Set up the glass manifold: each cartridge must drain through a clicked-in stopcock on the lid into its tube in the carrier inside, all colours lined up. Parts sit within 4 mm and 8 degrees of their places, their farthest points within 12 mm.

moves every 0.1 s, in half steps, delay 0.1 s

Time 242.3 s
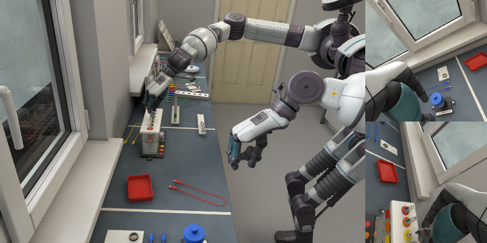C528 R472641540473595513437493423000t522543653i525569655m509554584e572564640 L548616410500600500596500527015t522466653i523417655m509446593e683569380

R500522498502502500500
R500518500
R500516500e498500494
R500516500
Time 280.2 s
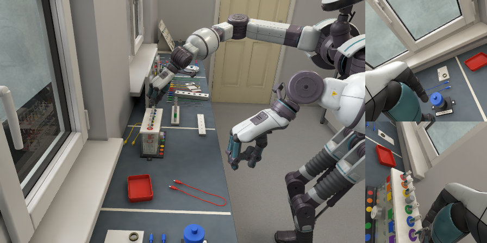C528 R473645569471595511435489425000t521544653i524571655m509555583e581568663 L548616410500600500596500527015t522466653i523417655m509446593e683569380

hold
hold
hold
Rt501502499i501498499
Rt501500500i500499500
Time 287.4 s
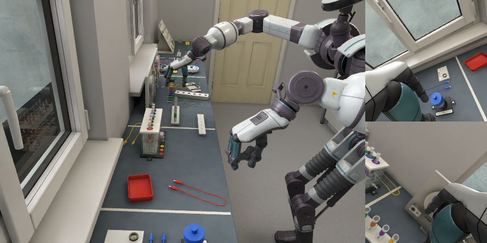C528 R498646636489599503402490481080t521502656i529617657m506587647e620566705 L548616410500600500596500527015t522466653i523417655m509446593e683569380

Rm502530502
hold
hold
R500518500t500503501i500497501m500495500
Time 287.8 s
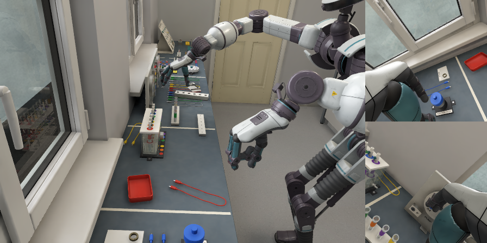C528 R498646636489599503402489481119t521487652i534630654m509629654e620566705 L548616410500600500596500527015t522466653i523417655m509446593e683569380

R498538500t500507501i500493501m500491500
R498562500t500510501i500490501m500488500e488522492
R498572500t500510500i500490500m500489500
R500564500500502500500t500510500i500491500m500489500
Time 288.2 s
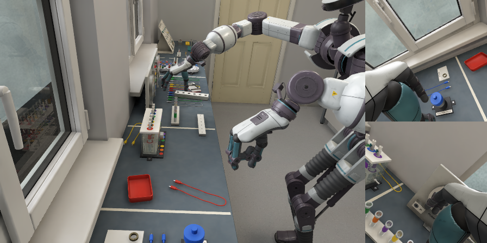C528 R498655636489599503402490481103t521496653i534620655m509619654e619569704 L548616410500600500596500527015t522466653i523417655m509446593e683569380

R500548500t500510500i500491500m500489500
R500522500t500510500i500490500m501489500
Rt500511500i500490500m501489500
Rt500511500i500490500m500490500
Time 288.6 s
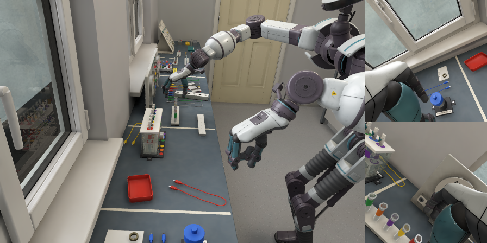C528 R498663636489599503402490482078t521508653i534608655m509604654e617574703 L548616410500600500596500527015t522466653i523417655m509446593e683569380

Rt500510500i500490500m500490500
Rt500510500i500489500m500489500
Rt500509500i500489500m500489500
Rt500509500i500489500m500495500
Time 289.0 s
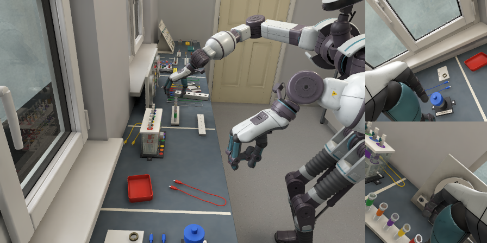C528 R498663636489599503402490482051t521521653i534594655m509591654e617574703 L548616410500600500596500527015t522466653i523417655m509446593e683569380

Rt500509500i500494500m500495500
Rt500503500i500494500m500496500
Rt500503500
R502504502m500499500
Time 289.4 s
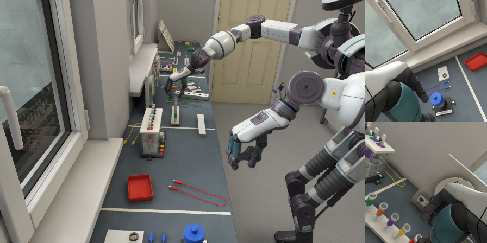C528 R498663636489599503402490482035t521529653i534586655m509585654e617574703 L548616410500600500596500527015t522466653i523417655m509446593e683569380

R506512506t501506499i500497499m500498499
R510516508t500502500i500500499m500500501
R510516508502498500500t500501500i500501500m500500501
R506510504m500501500
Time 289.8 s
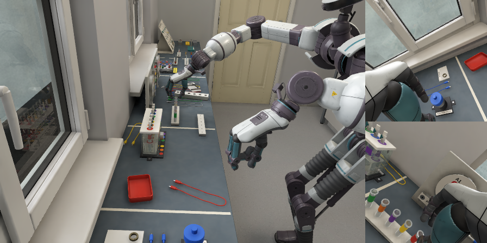C528 R499665637489599503402490482030t521533653i534582654m509583655e618575704 L548616410500600500596500527015t522466653i523417655m509446593e683569380

R502506502500500500500
hold
hold
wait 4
R500510500
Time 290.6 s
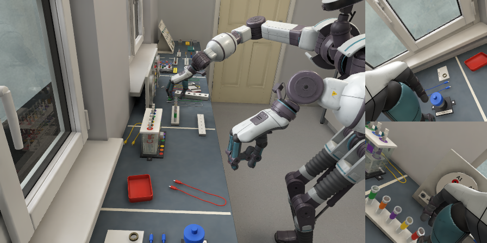C528 R500666637489599503402490481031t521532653i534584655m509583654e619576704 L548616410500600500596500527015t522466653i523417655m509446593e683569380

R500524500e494506496
R500534500e492510494
R500532500
R500522500
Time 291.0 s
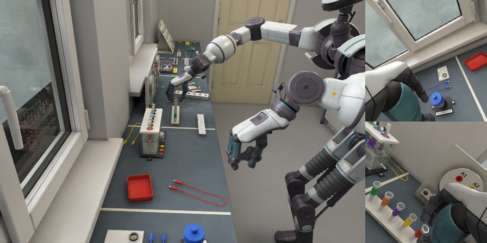C528 R500671637489599503402490481031t521532653i534584655m509583654e618577704 L548616410500600500596500527015t522466653i523417655m509446593e683569380

hold
hold
Rt500501500i500499500
Rt500504500i500495500m500496500
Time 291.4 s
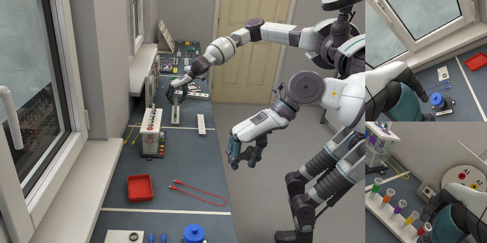C528 R500673637489599503402490481031t521533653i534584655m509583654e618579703 L548616410500600500596500527015t522466653i523417655m509446593e683569380

Rt500505500i500494500
Rt500505500i500494500m500496500
Rt500504500i500494500m500495500
Rt500504500i500494500
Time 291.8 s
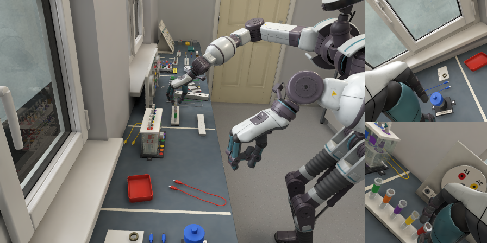C528 R500673637489599503402490481020t521538653i534577655m509579654e618579703 L548616410500600500596500527015t522466653i523417655m509446593e683569380

Rt500504500i500494500m500495500
Rt500504500i500494500m500495500
Rt500504500i500494500m500495500
Rt500502500m500495500
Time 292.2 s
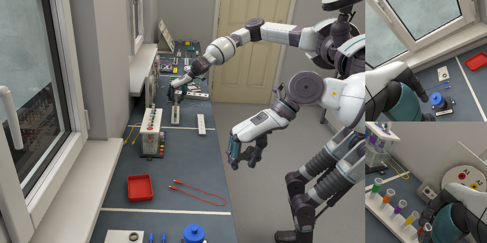C528 R500673637489599503402490481009t522542653i534570655m509573654e618579703 L548616410500600500596500527015t522466653i523417655m509446593e683569380

Rt500499500i500499499m500495500
Rm500495500
Rt500504499i499496499m500500499
Rt501510498i499494499m500500499
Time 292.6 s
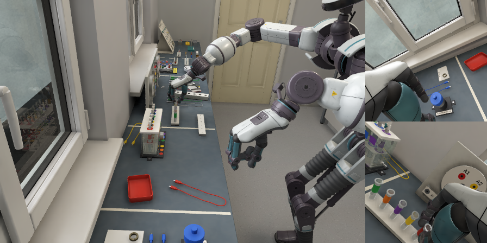C528 R500673637489599503402490481007t521541654i534568655m509568655e618579703 L548616410500600500596500527015t522466653i523417655m509446593e683569380

Rt501513496i499493498m499498498
Rt501511497
Rm500496498
Rm500495498
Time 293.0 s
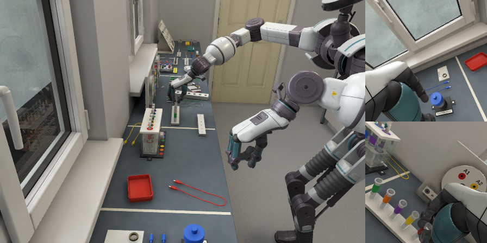C528 R500673637489599503402490481003t521545653i534566655m509569654e618579703 L548616410500600500596500527015t522466653i523417655m509446593e683569380

hold
Rt501510497i498494498
R500488500
R500468500
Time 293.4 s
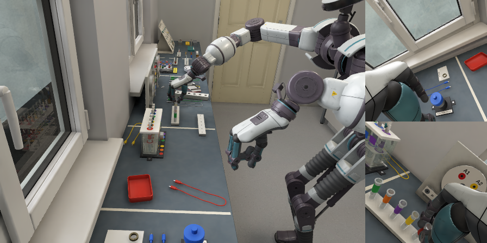C528 R500673637489599503402490481003t521544653i534566655m509569654e618579703 L548616410500600500596500527015t522466653i523417655m509446593e683569380

R498440498t502511497
R498416492e504458504
R495404478e498450498
R492402458t502512497i498493498m500494498e486452489
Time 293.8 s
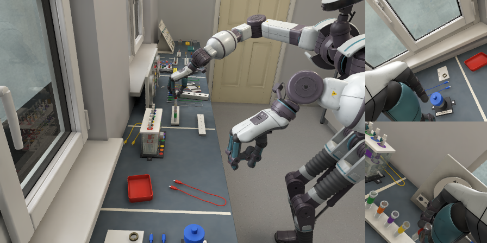C528 R499659636489599503402489481003t521545653i534566655m509569654e619573704 L548616410500600500596500527015t522466653i523417655m509446593e683569380

R483418433e471464477
R478444411t502512496i498492497m499494497e448476460
R474458397m499494497e438478448
R474470393502502500500t501513496e434486443
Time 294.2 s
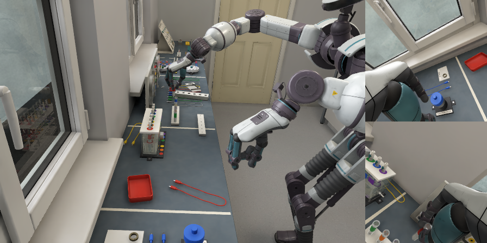C528 R496644621489599503402490481002t521544653i534566655m509568654e613565700 L548616410500600500596500527015t522466653i523417655m509446593e683569380

R472464391e435482439
R478472391e435488435
R474464391e439480430
R476470391e441486428
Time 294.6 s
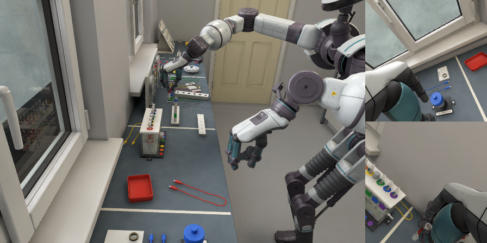C528 R490637598489599504402490482002t521544653i534566655m509568654e599562687 L548616410500600500596500527015t522466653i523417655m509446593e683569380

R474468393e443486424
R476472393e447486422
R474468391e449482416
R476472391e450486412
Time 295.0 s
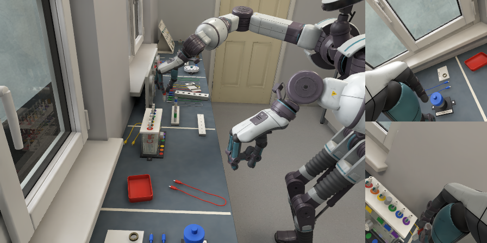C528 R485631575489599504402490482002t521544653i534566655m509568654e587559671 L548616410500600500596500527015t522466653i523417655m509446593e683569380

R476478391e454492412
R474480389500502502500e456492404
R474484389e460496402
R474486389e464496397
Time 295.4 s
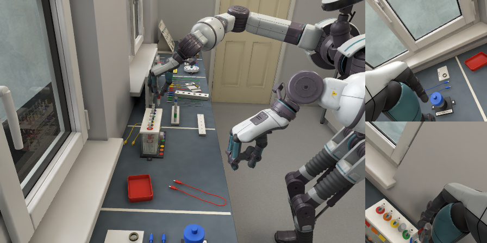C528 R480627555490599504402490483002t521544653i534566655m509568654e577556652 L548616410500600500596500527015t522466653i523417655m509446593e683569380

R476490397e470500403
R478490405e476504411
R483498423e483508427
R486506439e488512440
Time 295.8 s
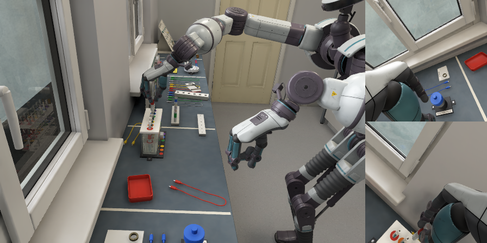C528 R474624531490599504402490483002t521544653i534566655m509568654e570556631 L548616410500600500596500527015t522466653i523417655m509446593e683569380

R490514462e492512462
R497520486e495512484
R500516500e498508498
Re500504504
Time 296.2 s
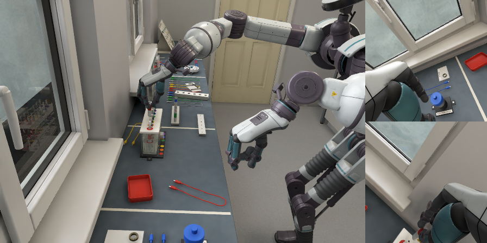C528 R472627524489599505402490483002t521544653i534566655m509568654e568558622 L548616410500600500596500527015t522466653i523417655m509446593e683569380

hold
hold
hold
hold
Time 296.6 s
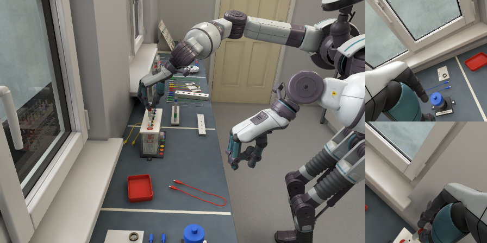C528 R472628524489599504402490483002t521544653i534566655m509568654e568559622 L548616410500600500596500527015t522466653i523417655m509446593e683569380

R498506500498500498500
R498510500496500496500
R498512500
R500512500
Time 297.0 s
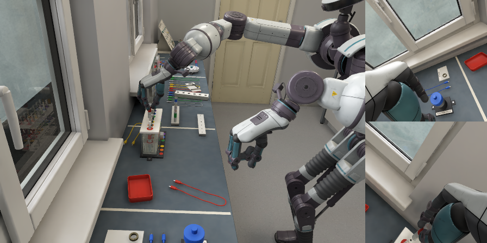C528 R472629524490600503402491483002t521544653i534566655m509568654e568560622 L548616410500600500596500527015t522466653i523417655m509446593e683569380

R500514500500500498500
R500516500
R500518500
R500520500
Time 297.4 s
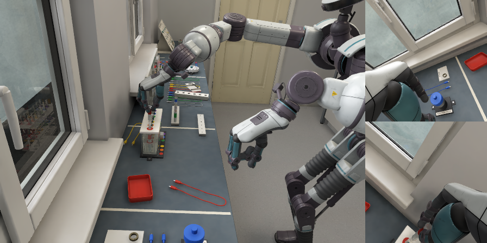C528 R472632524491600502402492483002t521544653i534566655m509568654e568562622 L548616410500600500596500527015t522466653i523417655m509446593e683569380

R500524500
R498528500
R498524500
Re500502498
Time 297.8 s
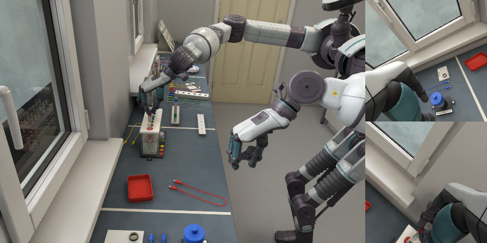C528 R472634524491600502402491483001t521545653i534565655m508568654e568564622 L549616410500600500596500527015t522466653i523417655m509446593e683569380

hold
hold
R498512500
R498506502t501509497i499495498m500497498
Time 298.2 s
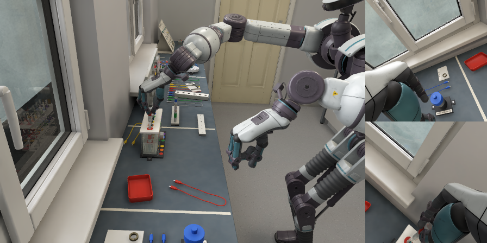C528 R472634524491600502402491483001t521545653i534565655m508568654e568563622 L549616410500600500596500527015t522466653i523417655m509446593e683569380

R498506500t500503499i499498499m500499499
Rt500499500i499500500m500499500
R500504500i500501500m500501500
Rt500499500i500501500
Ri500501500
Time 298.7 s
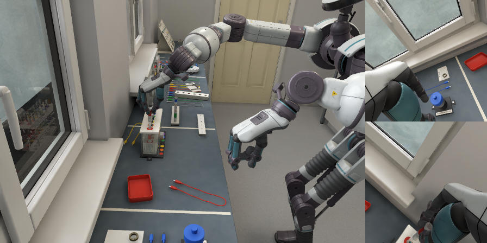C528 R472634524491600502402492483004t520543653i534566655m508569654e568563622 L548616410500600500596500527015t522466653i523417655m509446593e683569380

Rt500497500i500503500m500503500
Rt501493500i500510500m500508501
Rt501490500i501515499m500514501
Rt501494500i499514499
Rt500498500i499506500m501504500
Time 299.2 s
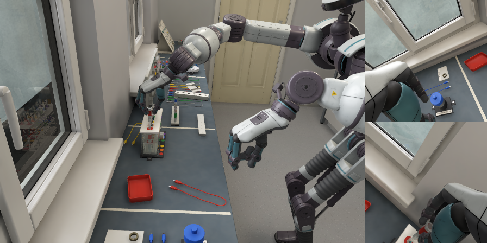C528 R472634524491600502402492483020t521536653i534576654m508577654e568563622 L548616410500600500596500527015t522466653i523417655m509446593e683569380

hold
R500498500i500498500
R500486502i500499500
R498468502t500498500i500501500m500502500
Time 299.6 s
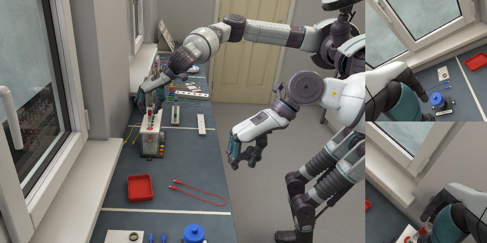C528 R472634524491600502402492483027t521534653i533582654m509582654e568563622 L548616410500600500596500527015t522466653i523417655m509446593e683569380

R498446502e504468502
R502432506500502500500e506458506
R511424528500506500500e511454528
R518434553500508500500e516458551
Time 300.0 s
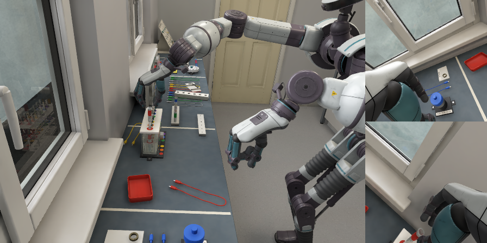C528 R472624525491600502402492483030t521533653i533583654m509583654e569557623 L548616410500600500596500527015t522466653i523417655m509446593e683569380

R525464581500508500500e521472577
R530502597500506500500e522492587
R530536599500506500500e524510591
R530548593500508500500e525516585
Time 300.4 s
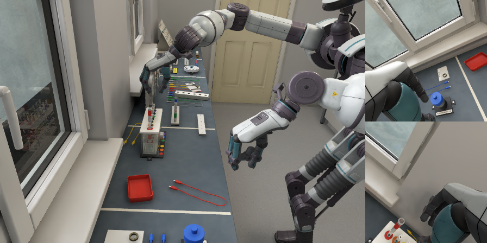C528 R477616540490599503401491489031t521532653i533583654m509584654e573552637 L548616410500600500596500527015t522466653i523417655m509446593e683569380

R530556589502508498500e525522577
R529556587502506498500e527522573
R529562587500506500500e529522571
R528562587500506500500
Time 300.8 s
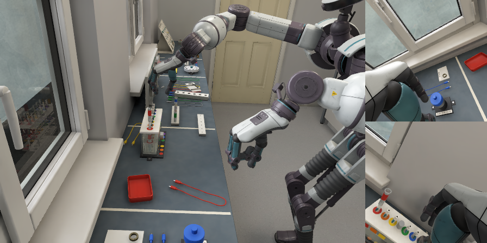C528 R484627559490599504401491494031t521532653i533583654m509584654e578556655 L548616410500600500596500527015t522466653i523417655m509446593e683569380

R528562589502508500500
R528562587502508500500e535530565
R529562585500506500500e537528563
R527562585500506498500e538526561
